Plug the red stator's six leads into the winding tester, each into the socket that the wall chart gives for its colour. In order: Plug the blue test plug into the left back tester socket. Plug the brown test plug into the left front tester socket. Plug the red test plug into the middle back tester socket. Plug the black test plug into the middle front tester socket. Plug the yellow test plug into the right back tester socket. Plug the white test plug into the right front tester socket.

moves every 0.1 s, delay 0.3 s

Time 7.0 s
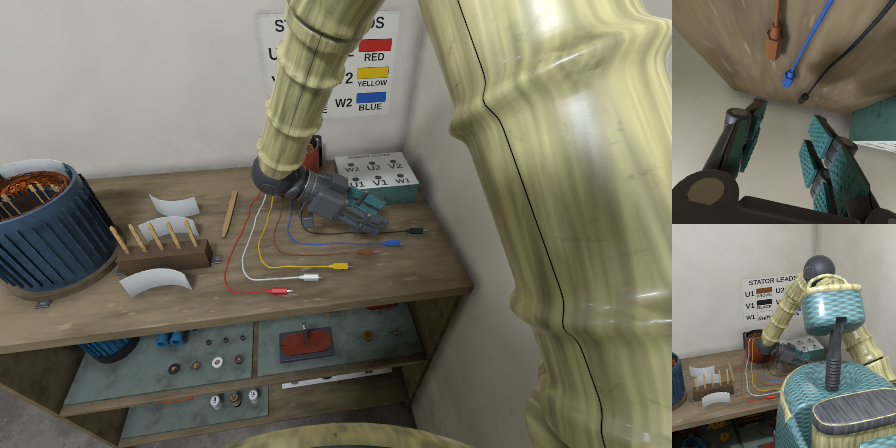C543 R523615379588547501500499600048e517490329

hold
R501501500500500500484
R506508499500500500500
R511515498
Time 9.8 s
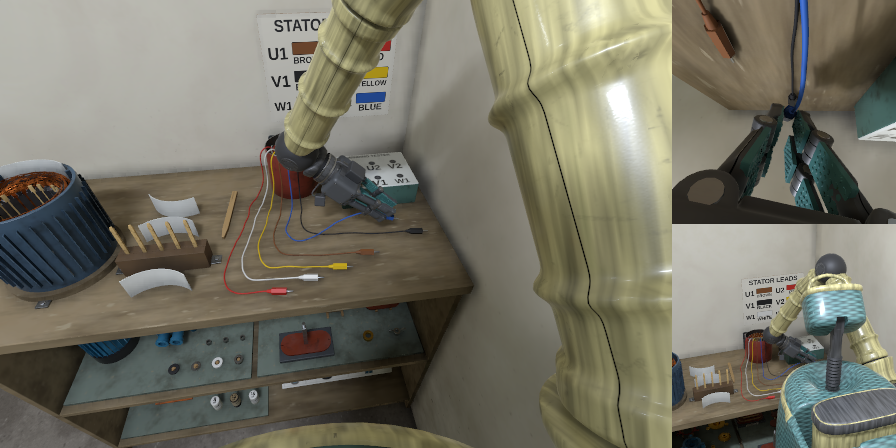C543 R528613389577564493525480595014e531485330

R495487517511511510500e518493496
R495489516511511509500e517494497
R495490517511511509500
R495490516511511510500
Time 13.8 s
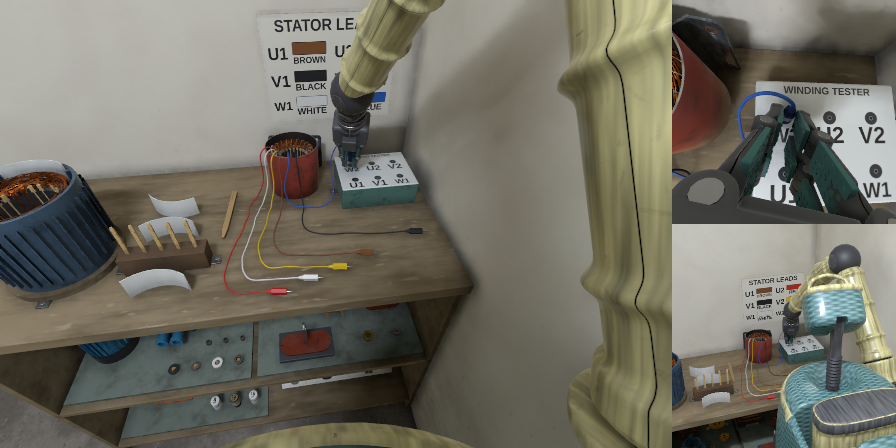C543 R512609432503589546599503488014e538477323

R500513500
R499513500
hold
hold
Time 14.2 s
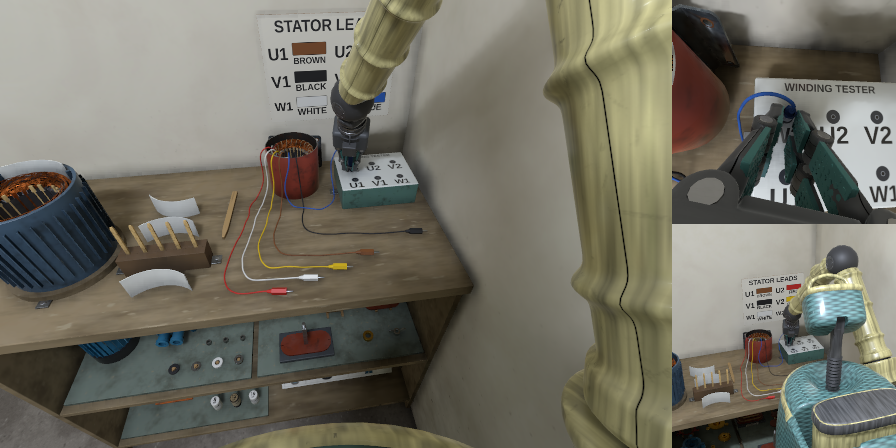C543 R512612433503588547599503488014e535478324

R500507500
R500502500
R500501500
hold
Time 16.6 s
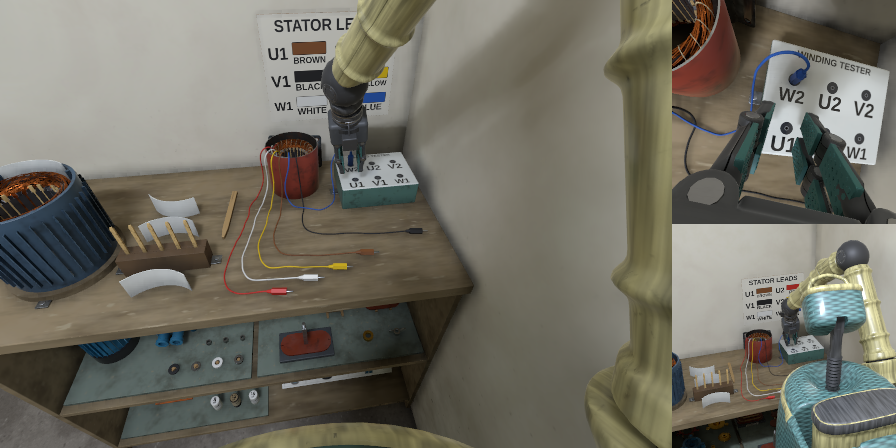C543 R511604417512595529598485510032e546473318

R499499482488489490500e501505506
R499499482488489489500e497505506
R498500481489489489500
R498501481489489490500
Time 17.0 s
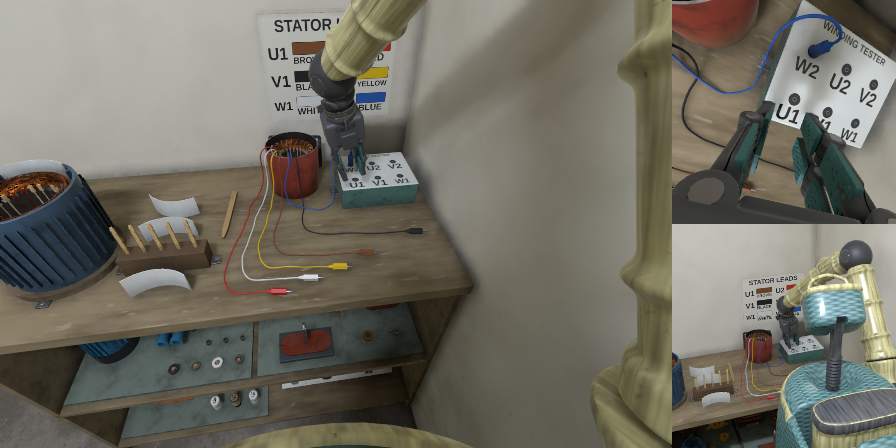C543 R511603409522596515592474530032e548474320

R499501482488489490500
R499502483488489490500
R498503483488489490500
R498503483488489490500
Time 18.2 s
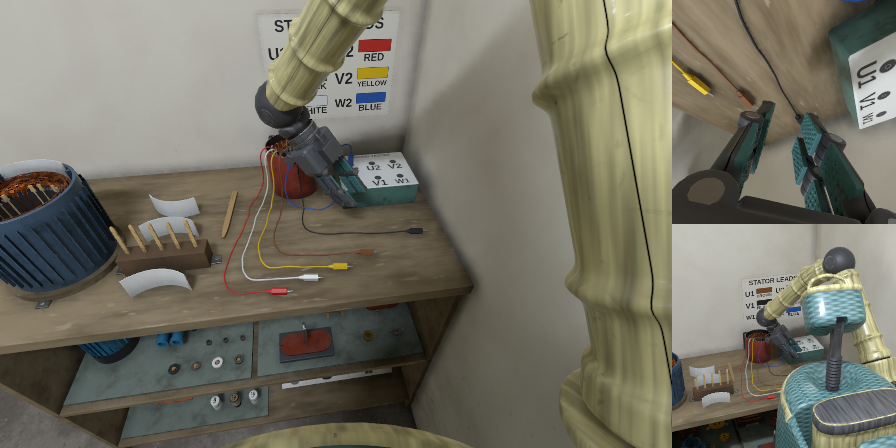C543 R509606387561579491550470581032e532481326

R499509485488489490500
R499509485489489490500
R499510485489488490500
R500511486489489490500
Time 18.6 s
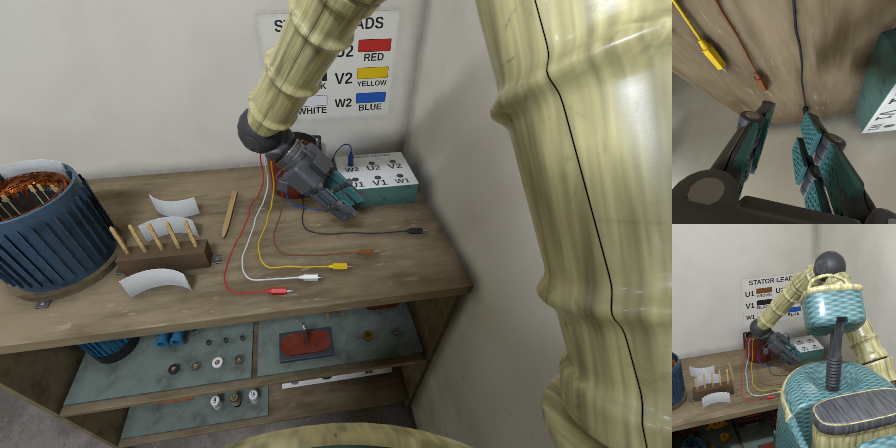C543 R509609380574566490532479593032e524485327

R501512488490490491500
R502513491491491492500
R504513493493493494500e495514510
R505511496495495496500e505512514
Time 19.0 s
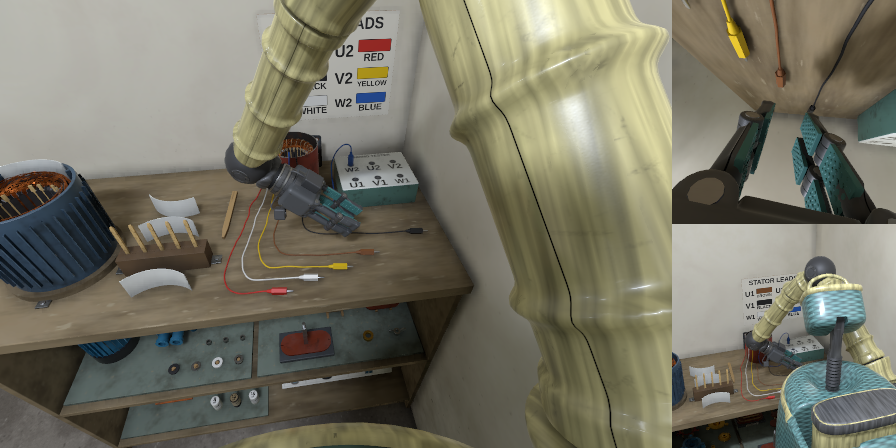C543 R509614374584553493513492599032e515490329

R503507498e506507510
hold
hold
R500499500
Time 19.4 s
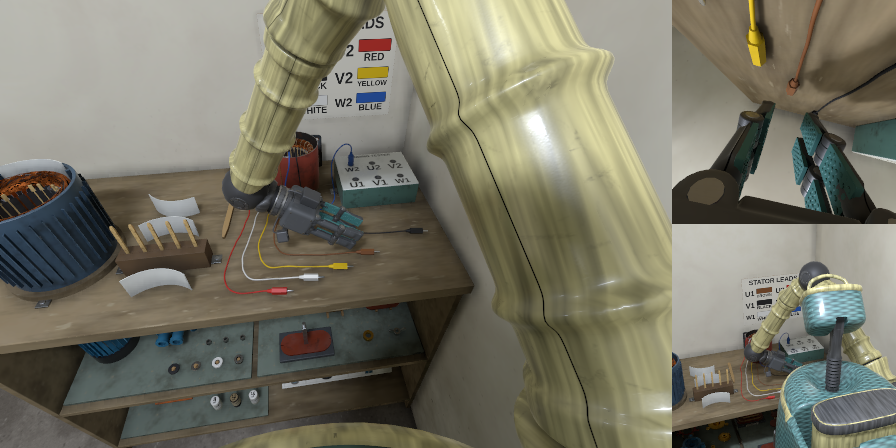C543 R510619372589546497503501600032e514495333

R503502500
R507509500500499500500
R510514499500498500500
R510516499500498499500
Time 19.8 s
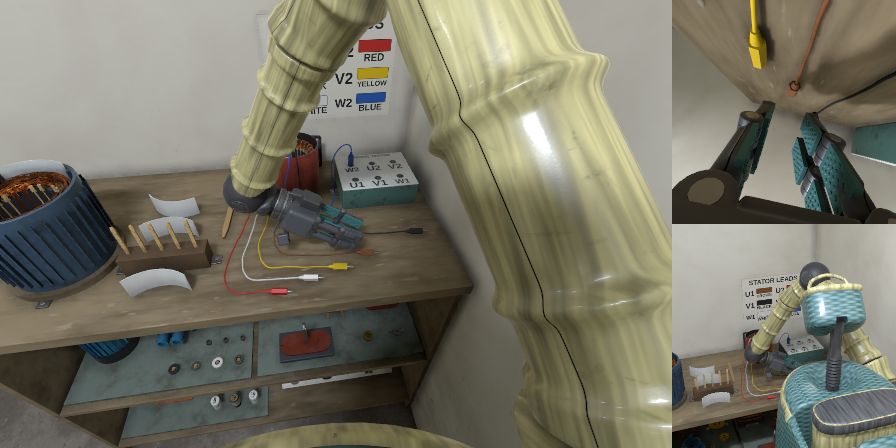C543 R510619372589546497503501600032e515495333

R509515499501498500500
R506512500
R504508500
hold
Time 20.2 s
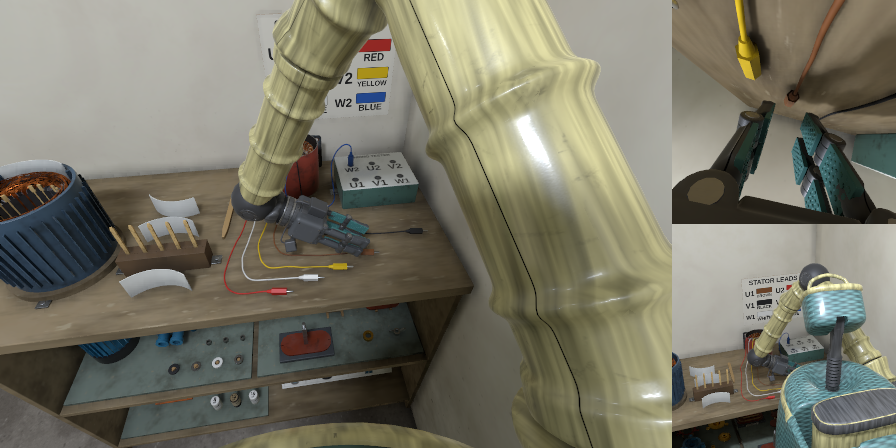C543 R514625371589545499501501600032e514498335

hold
R500500499
hold
R500500500500500500468
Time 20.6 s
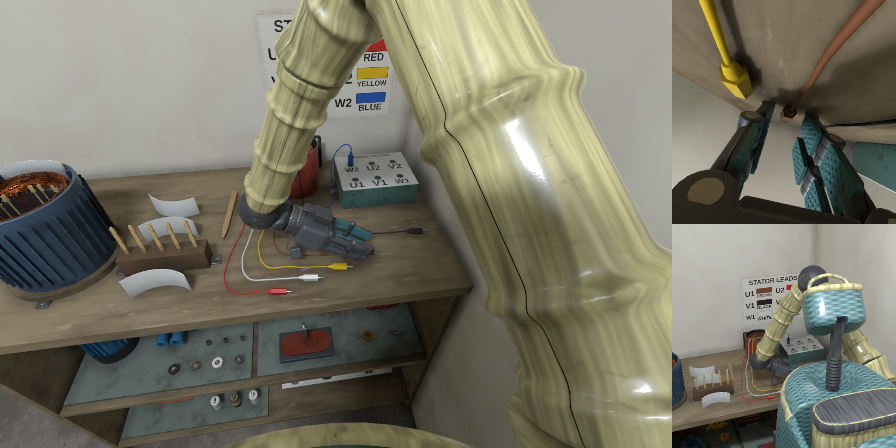C543 R516628371589545500500500600032e514499336

hold
hold
hold
hold
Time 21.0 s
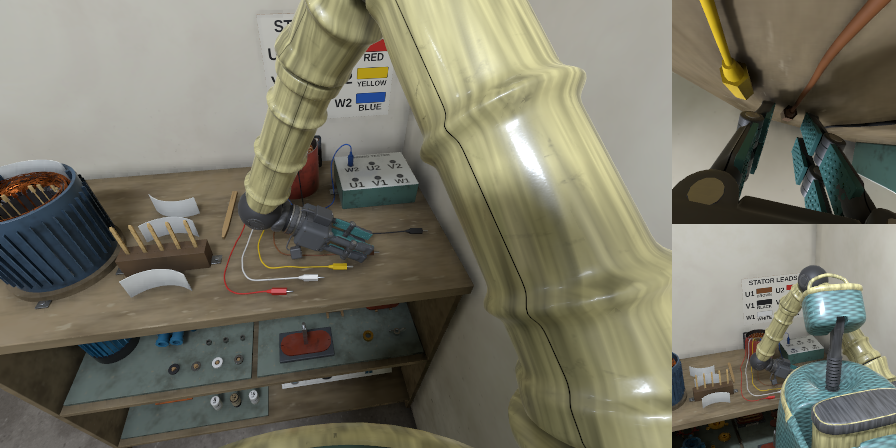C543 R516628371589546500500500600024e514499336

hold
R500496501500501500500
R500488503502502501500e509492497
R500481506505505504500
R500480508508508506500
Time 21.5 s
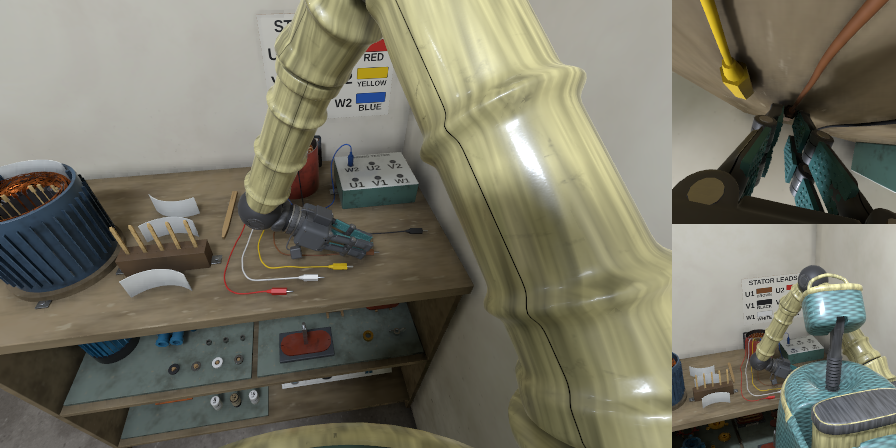C543 R516627372589546499501499600013e514499336

R499482510510510508500
R499484512511511509500
R500484513511511509500
R501485513511511509500
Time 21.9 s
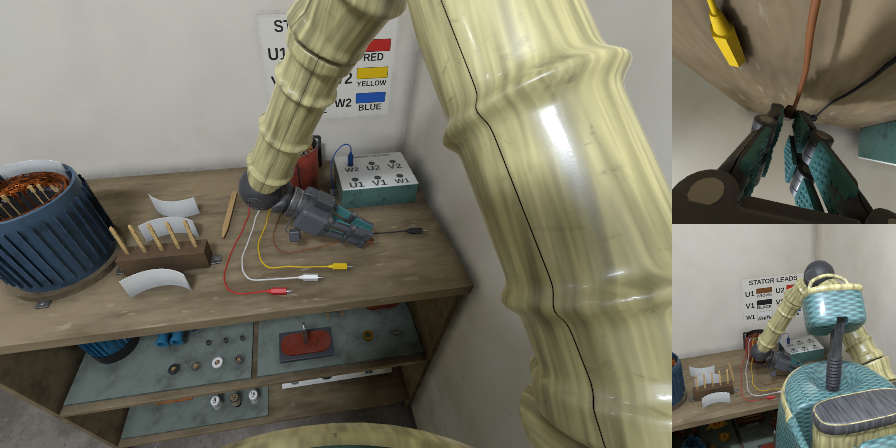C543 R516619376584555495514488598013e521492333

R500486513511512510500e523487494
R500486514512512510500e523488495
R500487514512511509500
R500488513511511509500
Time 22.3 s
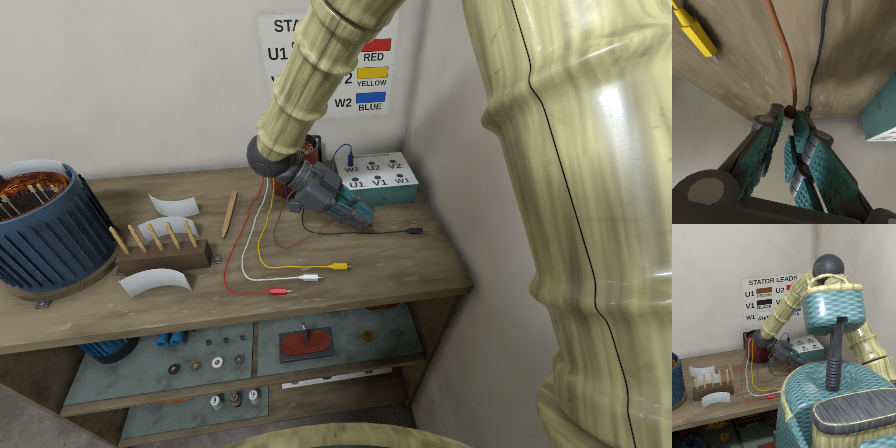C543 R516613381575566492531476592013e529486330

R499489513511511509500
R500489514512512510500
R501489513512512510500
R500490513512511509500
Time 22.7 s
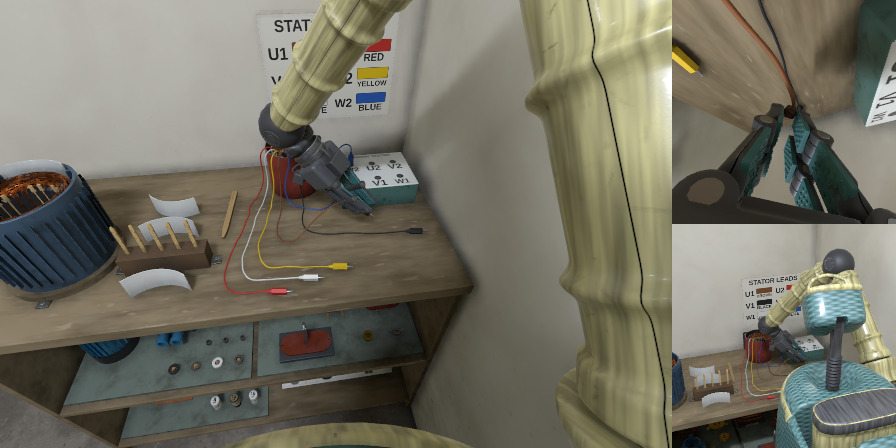C543 R516608386564577492549467580013e537481327

R500491513511511509500
R500491513511511509500e517493493
R500491513512512510500
R500492512512512510500
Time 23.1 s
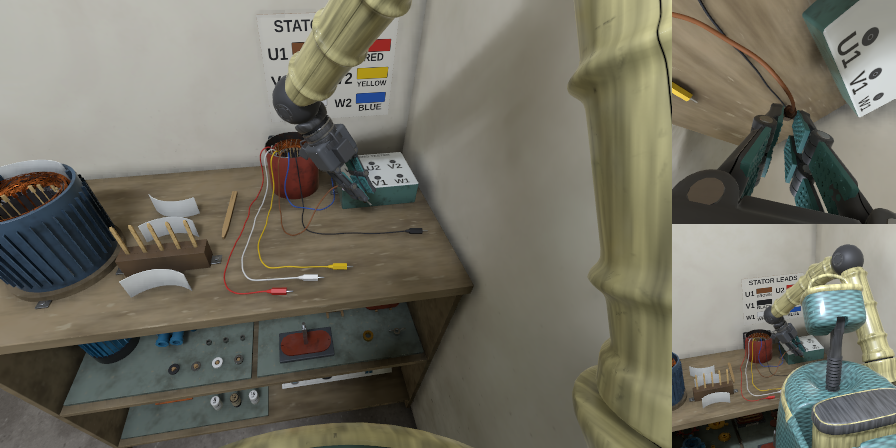C543 R516603393550587497569462561013e543477323

R499493512512511509500
R499494512512511509500
R500494512511511509500
R500494513511512510500
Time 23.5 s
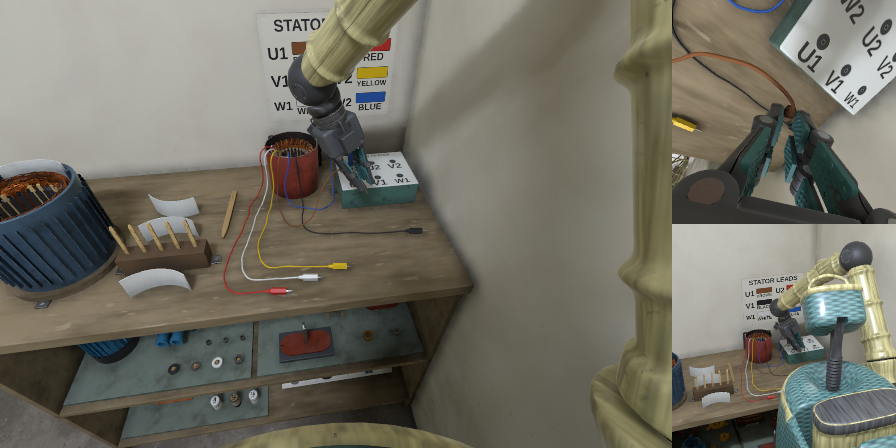C543 R516600399537593506583464541013e549473319

R499495512512512510500
R499496512512511509500
R498496512512511509500e501493491
R499496512512511509500
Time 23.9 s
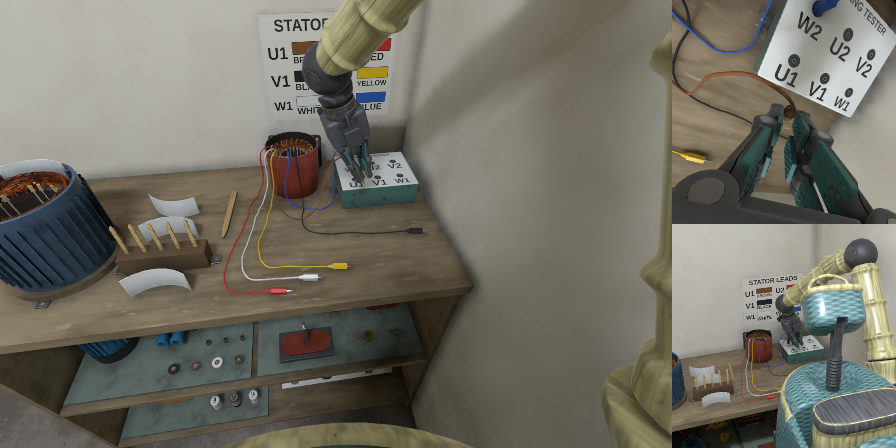C543 R515598403527595515593470522013e551470315

R499498512511511510500
R498499511511511510500
R498499511512511509500
R497500511511511508500
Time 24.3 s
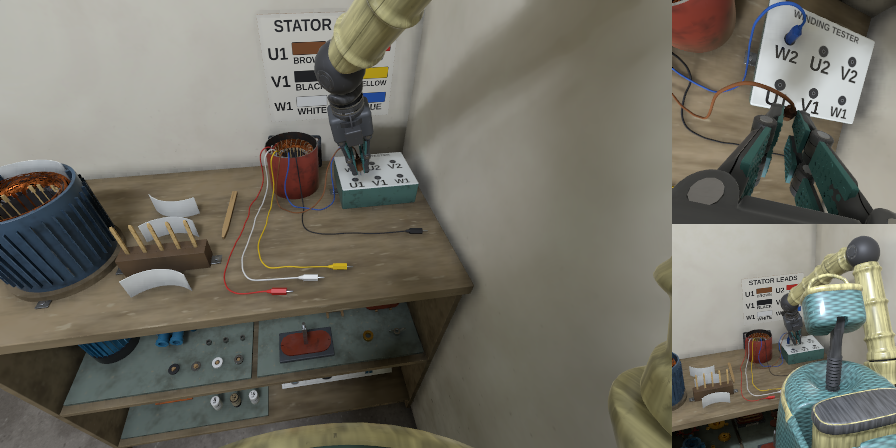C543 R515597409517595528598482502013e550468311

R497502510509510507500
R498505509507507506500
R499505506505504504500
R500503503503502502500
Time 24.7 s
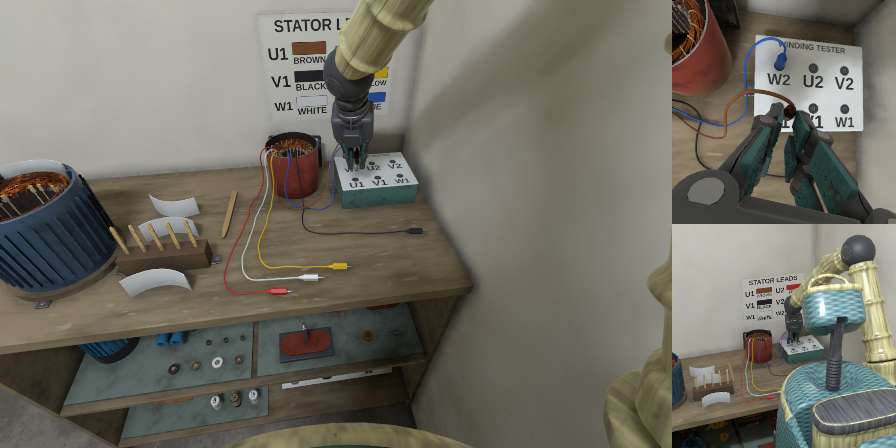C543 R514597414511591540599495484013e542466308

hold
hold
hold
R499507499
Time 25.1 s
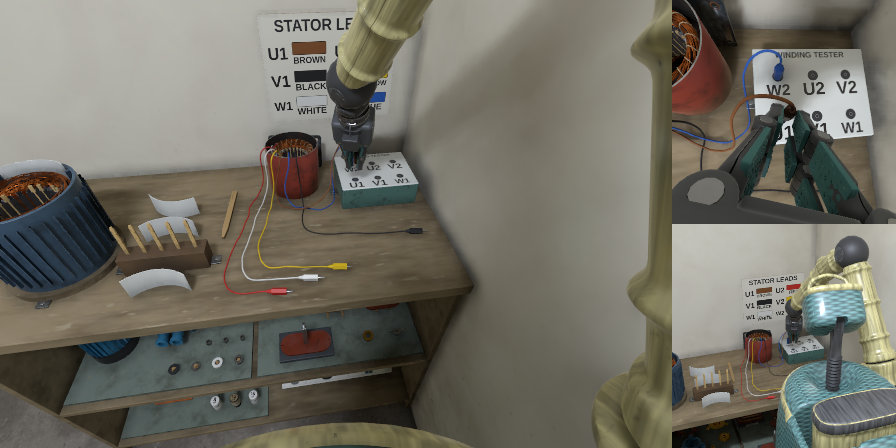C543 R514599415509589544598500480013e538466307

R499514499
R500517500
R500515500
R500511499501500500500
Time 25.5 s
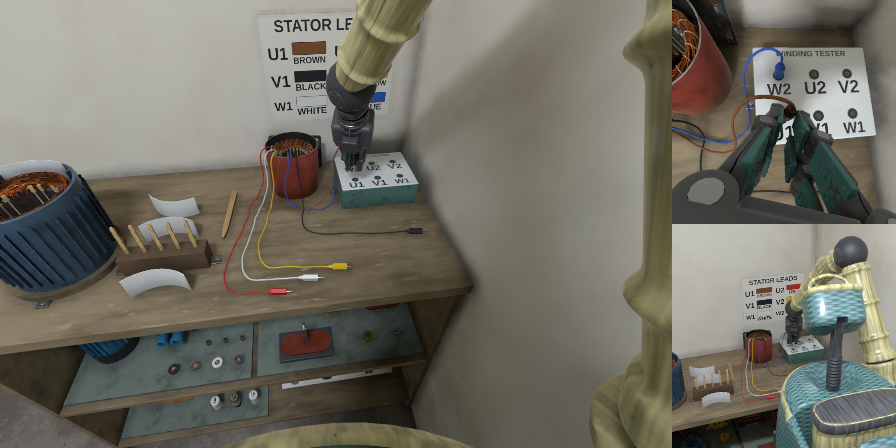C543 R514602415509589544598500480013e536467308

R500508499
R499507499
R500507500
R501508500
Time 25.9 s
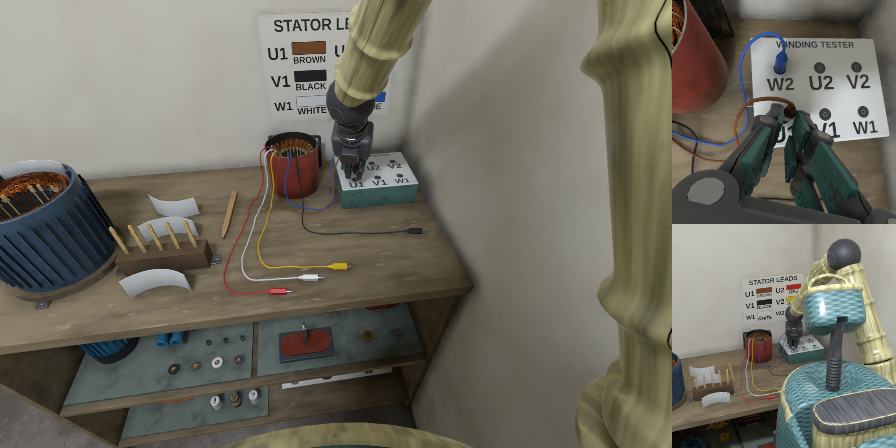C543 R514607415509589545598500480013e532469310

R500508500
R500510499e498505506
R500511499e498505507
R500512500e497506507
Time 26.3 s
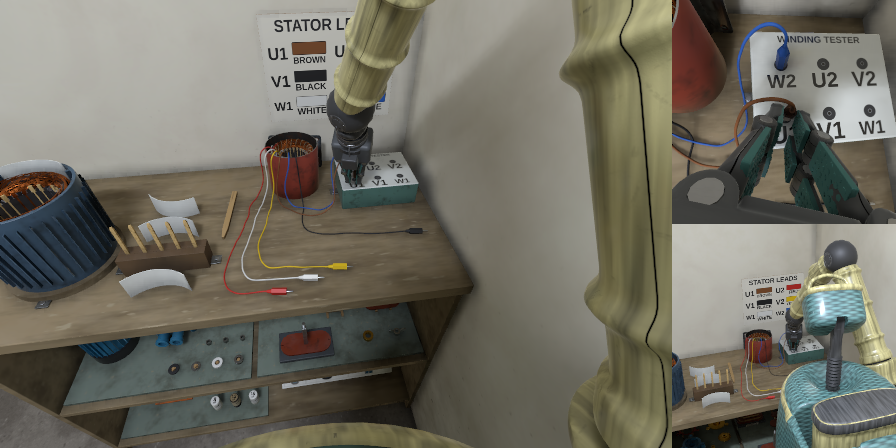C543 R514610415509588546598500480013e529471312

R500513500
R500512500
R500511500
R500506500
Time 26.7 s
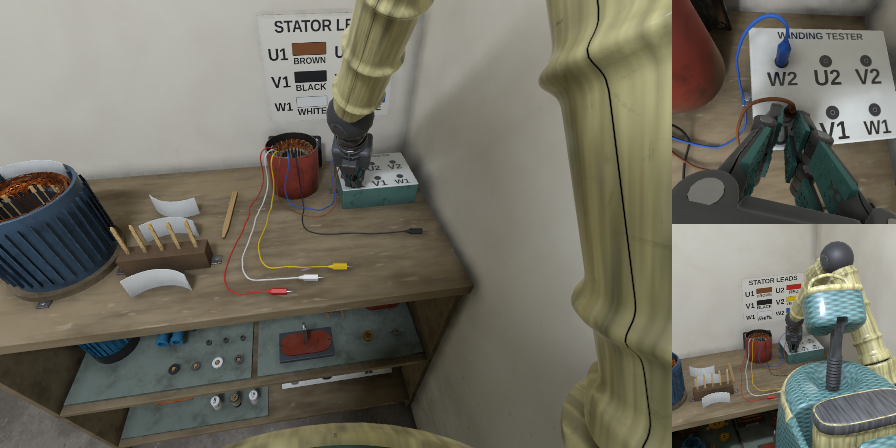C543 R514612416509588547598501480013e526472312

R500501500
R500500500
hold
hold
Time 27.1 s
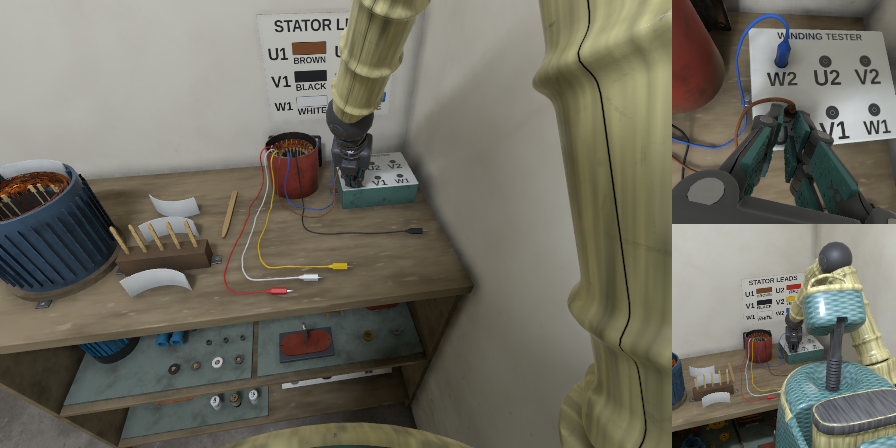C543 R514612415509588546598500480013e527471312

R500501500499500500518
hold
hold
R499499500
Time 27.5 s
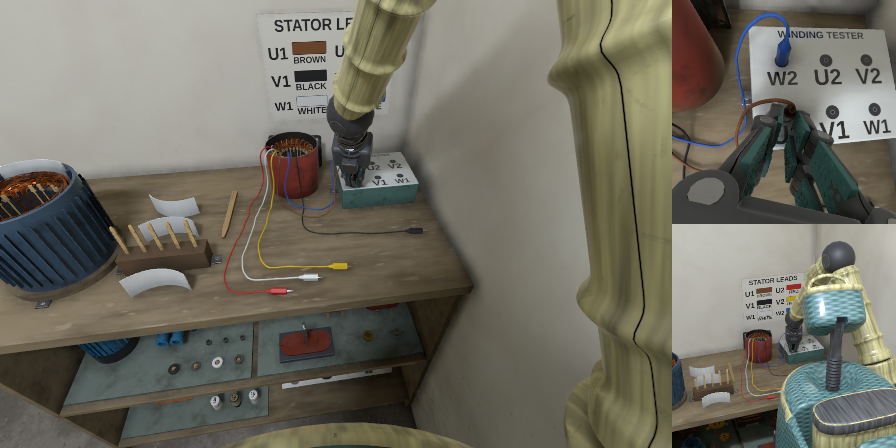C543 R514612415509589545598500480014e529471312

R497495496
R494487489
R489483481498498498500
R485484474495494495500
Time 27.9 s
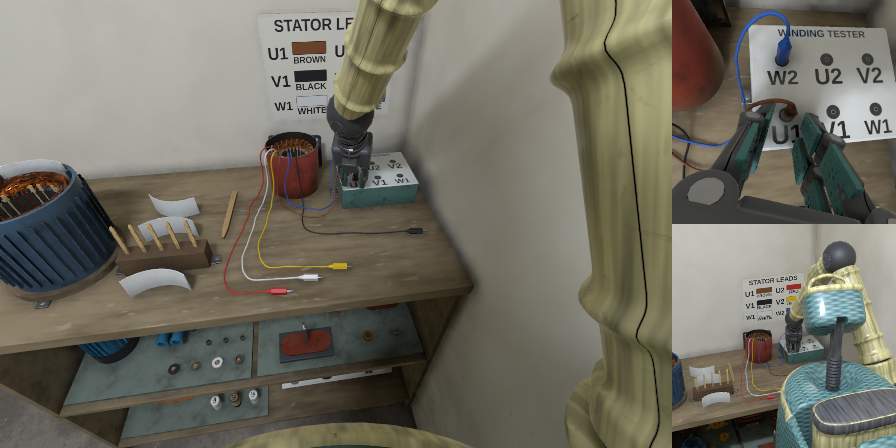C543 R513611414509589545598500480032e530471312

R484489473492491492500
R485493476490489491500
R486495479489488490500
R488496480488488490500e517502509
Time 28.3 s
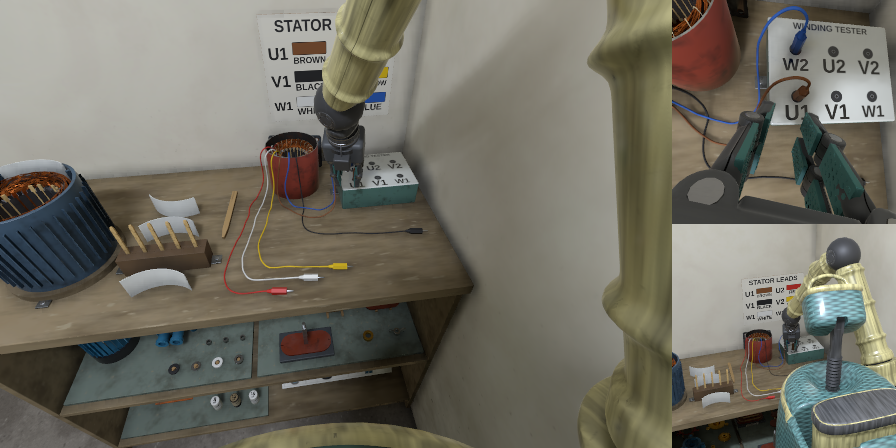C543 R508605405512591540599492488032e532466306

R487497480488488490500e514503510
R487498481489488490500
R487499481489488490500
R486499480489488490500
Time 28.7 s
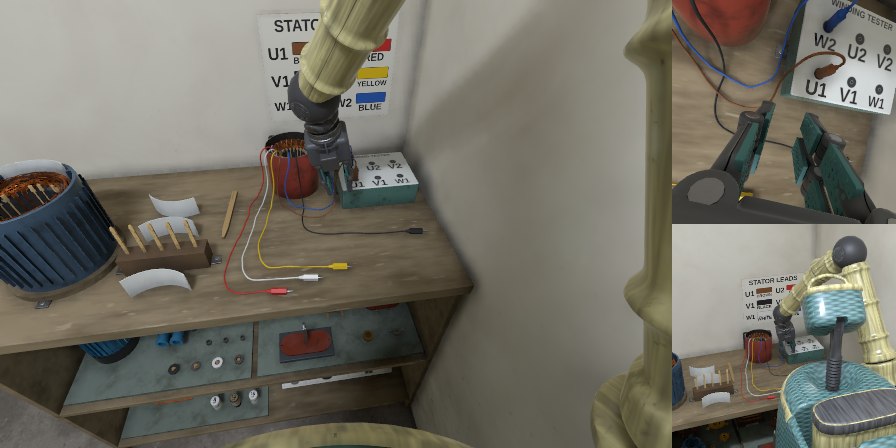C543 R501603395521594526596475511032e538466307

R487499481489488490500
R487499481489488490500
R486500481489488490500
R486501481489488490500
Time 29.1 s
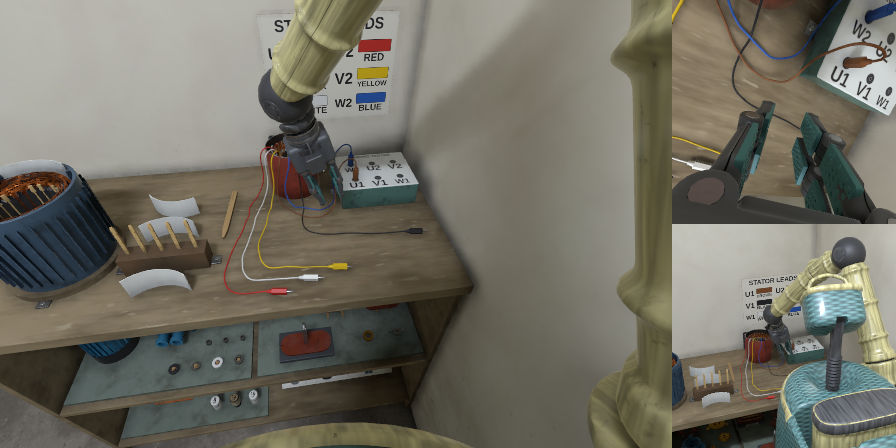C543 R496603387530594517589466530032e536468310

R485501482489489490500
R485501482489489490500e488510509
R486502482489488490500e487510509
R486502482489488490500
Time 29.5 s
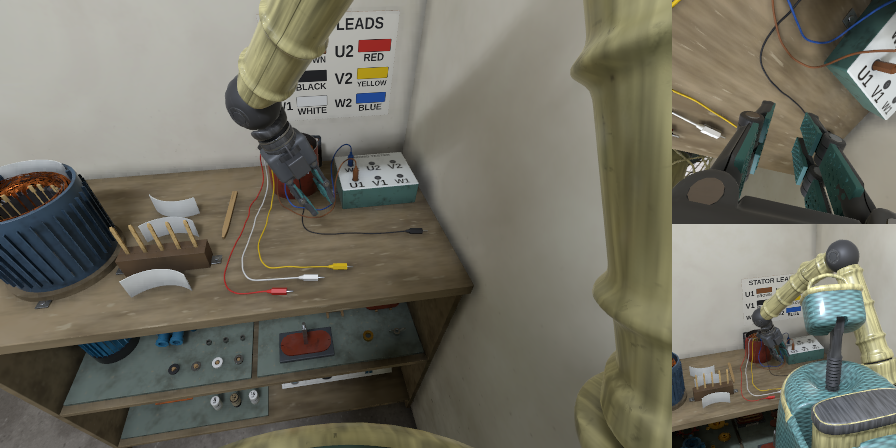C543 R490603379542590508576460551032e530471313

R485502482489488490500
R485503482489488490500
R486504482489488490500
R486504482489489490500
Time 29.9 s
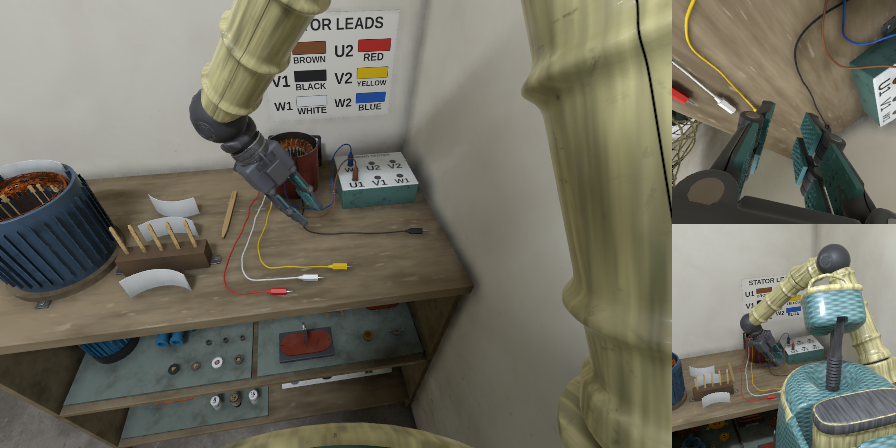C543 R484603371555584503559460570032e523475316

R484504482489489490500e480514506
R484505482489488490500e489518516
R486506483489488490500e493520520
R486507483489488490500e485519513
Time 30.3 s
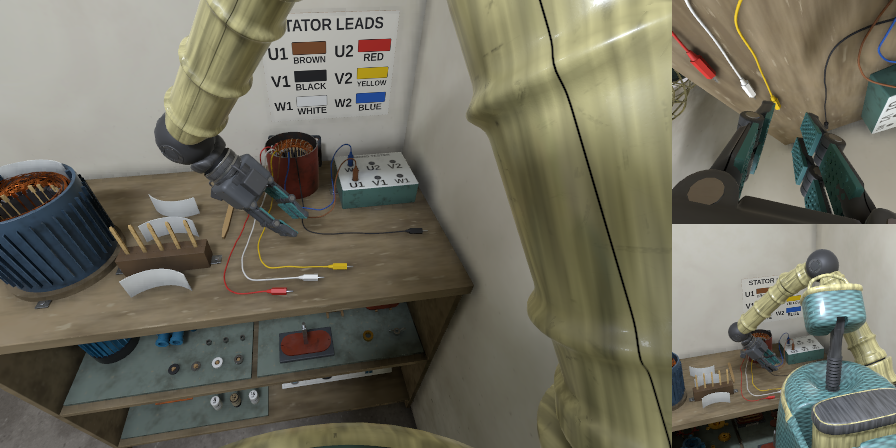C543 R477605364566575500539465585032e514481318

R485507482489488490500e484520512
R484507481490488490500e489524519
R486509483489488490500e486523516
R488511484489488490500e478520506
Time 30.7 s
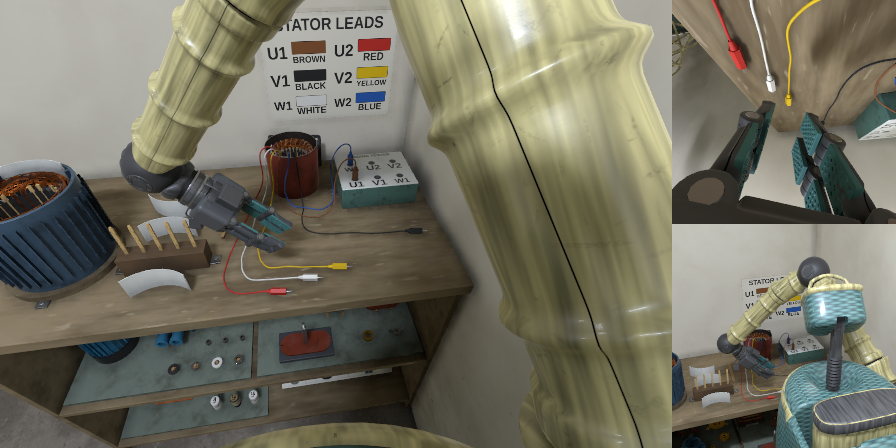C543 R470608355578563502515477596032e509489324

R487512482490489490500e479521506
R488512483490489491500e486527515
R493515488491491493500e492526517
R499516492494493494500e492521511
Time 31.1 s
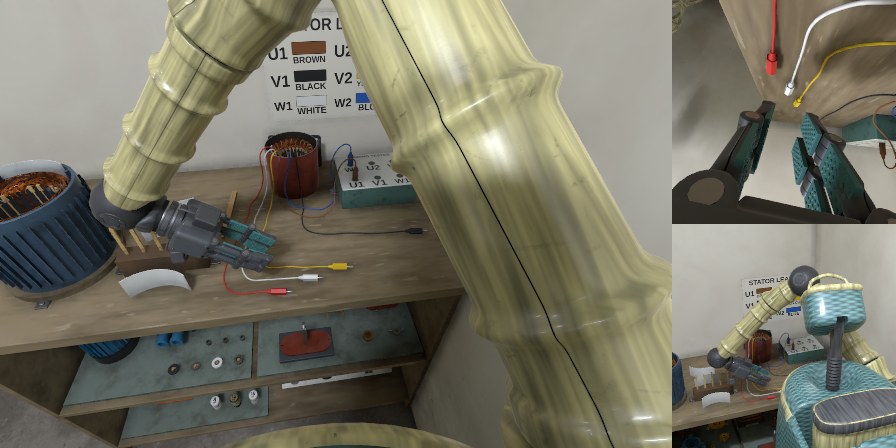C543 R465612349585552507498490599032e501499329

R501512493497496496500
R500506496
hold
hold
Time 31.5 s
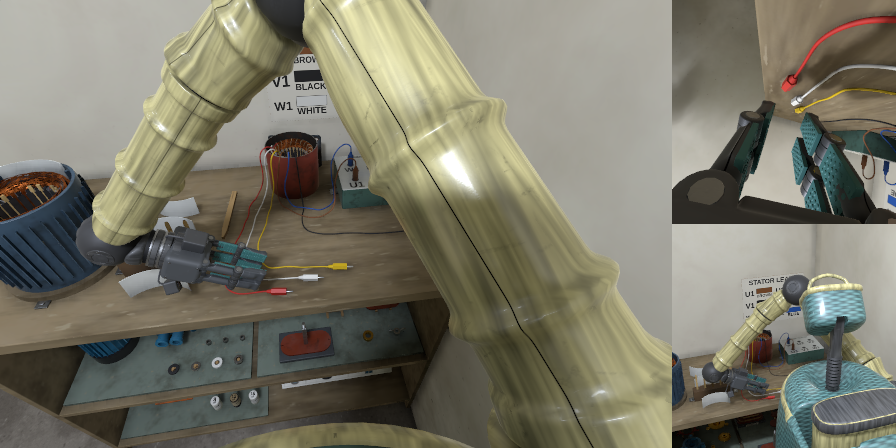C543 R463618344588545512487501599032e498507334

hold
R505507500500499500500
R511514501
R512517501
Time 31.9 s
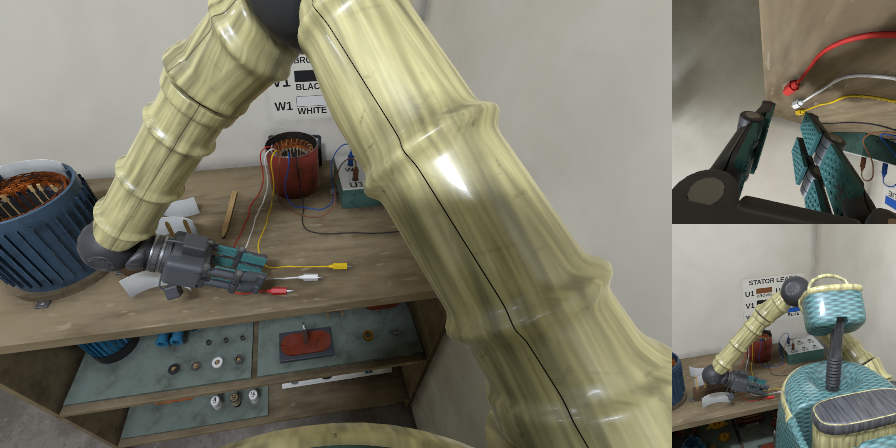C543 R463618344588545511487501599032e497508334

R511517501
R508515500
R505511500e501506505
R502505500e502504504
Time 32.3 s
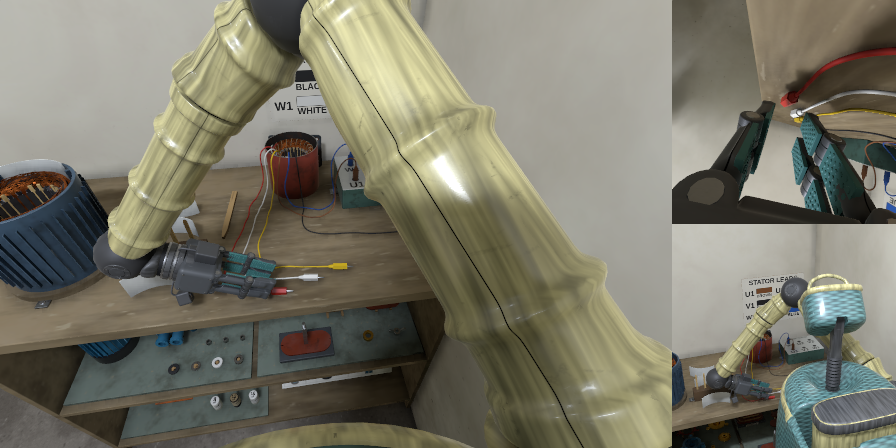C543 R468625345588545512486501599032e497510336

hold
R500500500
hold
R500500500500500500468
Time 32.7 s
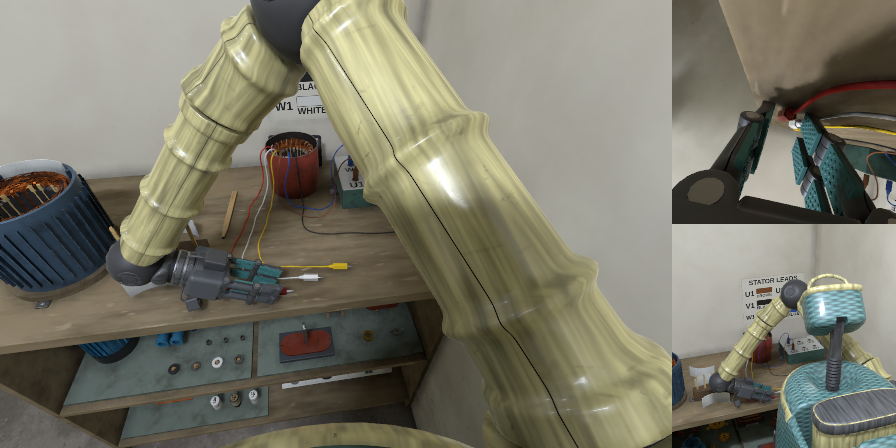C543 R469628345588545512486501599032e497512337

hold
hold
hold
R500498500
R501488502501501500500
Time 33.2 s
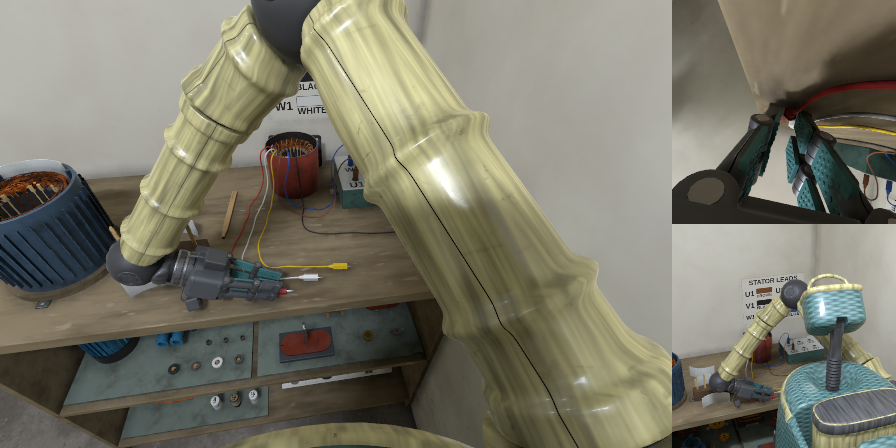C543 R469628345588545512486501599012e497512337

R502477505501503501500
R504472510502508502500e519484500
R506472516503514503500e524486503
R508474521504517503500e523488504
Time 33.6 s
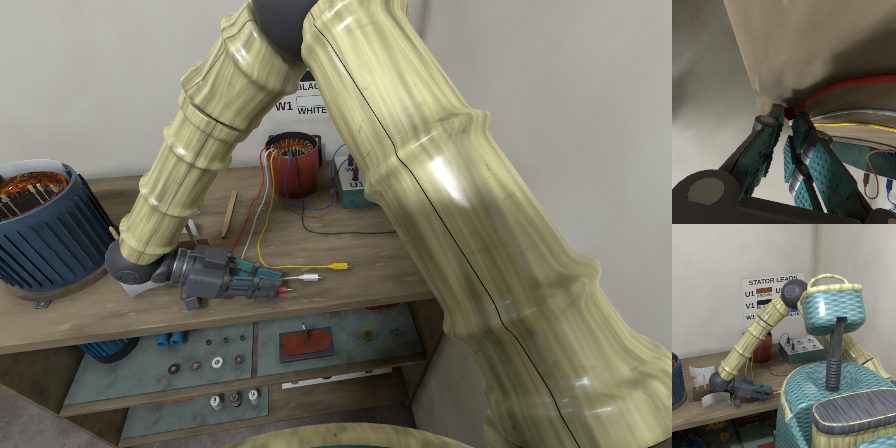C543 R470625345588545512487500599012e500508336

R509477522505518503500e522490504
R510480523506518502500e520492503
R511482524507517502500e519493502
R511483525508517502500e518493502
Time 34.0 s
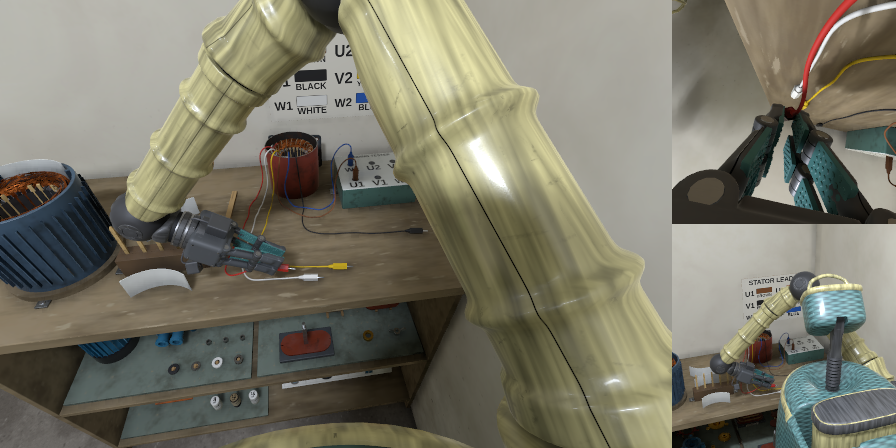C543 R472613352587550496508495600012e510503337

R512484525508517502500e517493502
R513485526509516502500e517494502
R513486526509516501500
R514487526510516501500
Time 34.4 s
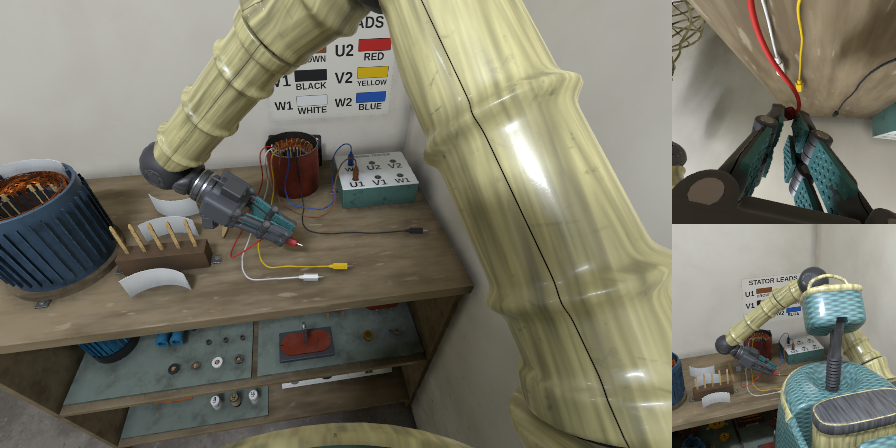C543 R477605363581554479534485593012e518500338

R515487527511516501500
R515488526511515501500
R515489526511514501500e515495501
R515489527512514501500
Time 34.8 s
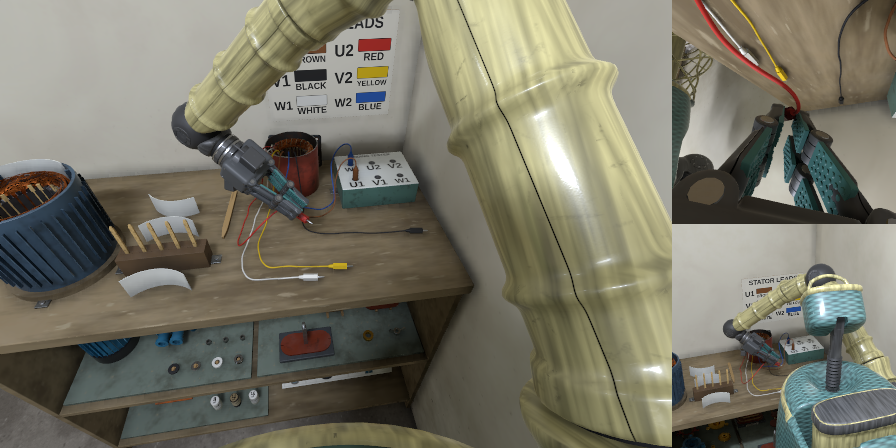C543 R483599374573560468556474578012e524497338

R515490527513514501500
R515491526513514501500
R515491526514513501500
R515492525514512501500
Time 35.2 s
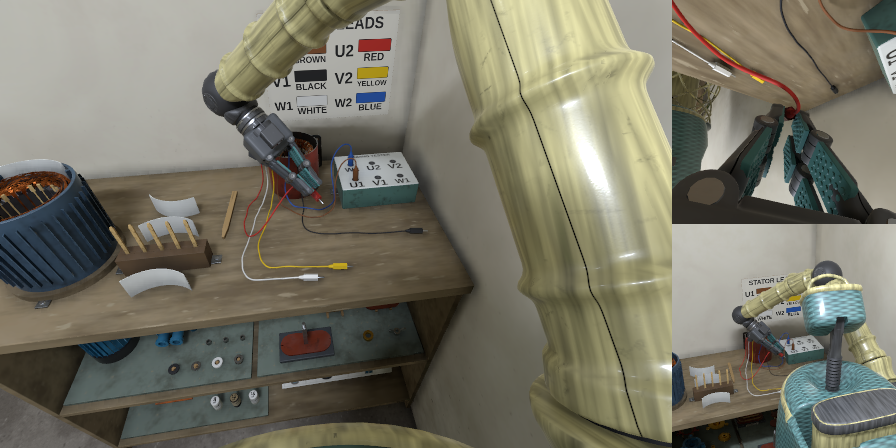C543 R490594387563568463574462556012e530495338

R516492525515512501500e513492496
R515492525516512502500
R516494524516511502500
R515494523516510502500
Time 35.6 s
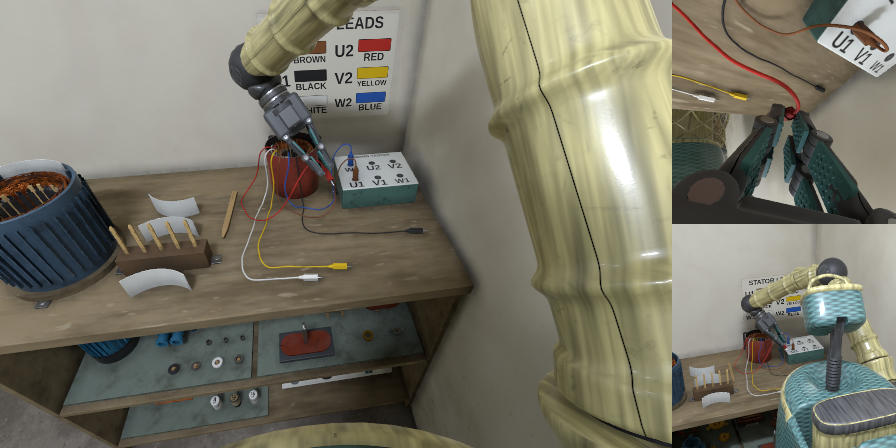C543 R496591397556576466582455535012e535492337

R515495523516509502500
R515496523516509503500
R515497522517509504500
R515498521517508504500e514489492
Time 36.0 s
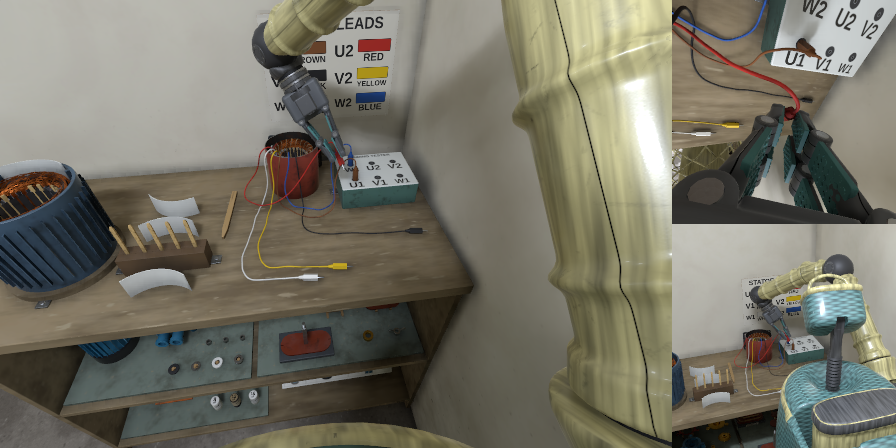C543 R503588408549584476587452509012e539488334

R514499520517507504500
R514500521517507505500
R515502520517507506500
R515502519518506507500
